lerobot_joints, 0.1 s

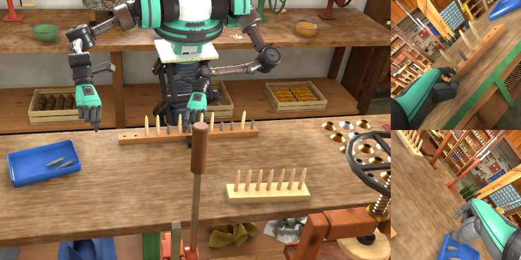R joints 32 70 -12 88 72 -56 -11, 572 -487 152, 18 -8 -98, 97 20 16, 17, tips 15 24 125, 15 70 126, 7 43 74, -10 40 66, -21 39 59. L joints 60 20 -84 106 8 -66 67, 461 -111 14, 22 -12 -97, -87 42 -25, 0, tips 32 -78 94, 29 -116 118, 5 -40 64, -10 -38 59, -22 -37 55. Torso joints 237. Base. Camera 1654 -501 913, -76 26 -59, 29 96 6
{"right_j1.pos": 31.6, "right_j2.pos": 69.9, "right_j3.pos": -12.2, "right_j4.pos": 88.2, "right_j5.pos": 72.4, "right_j6.pos": -55.6, "right_j7.pos": -11.2, "right_grip.pos": 18, "right_thumb_x.pos": 14.6, "right_thumb_y.pos": 24.4, "right_thumb_z.pos": 124.6, "right_index_x.pos": 14.7, "right_index_y.pos": 69.9, "right_index_z.pos": 125.9, "right_middle_x.pos": 6.7, "right_middle_y.pos": 43.2, "right_middle_z.pos": 73.6, "right_ring_x.pos": -9.8, "right_ring_y.pos": 40.3, "right_ring_z.pos": 65.6, "right_little_x.pos": -21.5, "right_little_y.pos": 39.3, "right_little_z.pos": 59.3, "left_j1.pos": 59.8, "left_j2.pos": 19.8, "left_j3.pos": -84.1, "left_j4.pos": 105.8, "left_j5.pos": 8.5, "left_j6.pos": -66.3, "left_j7.pos": 67.0, "left_grip.pos": 0, "left_thumb_x.pos": 32.3, "left_thumb_y.pos": -78.0, "left_thumb_z.pos": 94.4, "left_index_x.pos": 29.4, "left_index_y.pos": -116.0, "left_index_z.pos": 118.3, "left_middle_x.pos": 5.3, "left_middle_y.pos": -39.7, "left_middle_z.pos": 64.0, "left_ring_x.pos": -9.5, "left_ring_y.pos": -37.7, "left_ring_z.pos": 58.7, "left_little_x.pos": -22.0, "left_little_y.pos": -37.4, "left_little_z.pos": 54.8, "t1.pos": 237.0, "forward.pos": 0.0, "left.pos": 0.0, "turn_left.pos": 0.0}

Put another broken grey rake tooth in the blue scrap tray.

{"right_j1.pos": 32.0, "right_j2.pos": 69.3, "right_j3.pos": -13.5, "right_j4.pos": 95.0, "right_j5.pos": 72.3, "right_j6.pos": -59.4, "right_j7.pos": -8.1, "right_grip.pos": 18, "right_thumb_x.pos": 14.7, "right_thumb_y.pos": 24.5, "right_thumb_z.pos": 124.6, "right_index_x.pos": 14.6, "right_index_y.pos": 69.6, "right_index_z.pos": 125.9, "right_middle_x.pos": 6.6, "right_middle_y.pos": 43.1, "right_middle_z.pos": 73.5, "right_ring_x.pos": -9.8, "right_ring_y.pos": 40.2, "right_ring_z.pos": 65.6, "right_little_x.pos": -21.4, "right_little_y.pos": 39.3, "right_little_z.pos": 59.1, "left_j1.pos": 60.1, "left_j2.pos": 18.6, "left_j3.pos": -84.7, "left_j4.pos": 103.1, "left_j5.pos": 12.8, "left_j6.pos": -67.2, "left_j7.pos": 64.6, "left_grip.pos": 0, "left_thumb_x.pos": 32.2, "left_thumb_y.pos": -77.9, "left_thumb_z.pos": 94.4, "left_index_x.pos": 27.5, "left_index_y.pos": -81.1, "left_index_z.pos": 126.3, "left_middle_x.pos": 5.3, "left_middle_y.pos": -39.8, "left_middle_z.pos": 63.9, "left_ring_x.pos": -9.5, "left_ring_y.pos": -37.7, "left_ring_z.pos": 58.6, "left_little_x.pos": -21.9, "left_little_y.pos": -37.4, "left_little_z.pos": 54.7, "t1.pos": 236.2, "forward.pos": -0.1, "left.pos": 0.1, "turn_left.pos": 0.0}
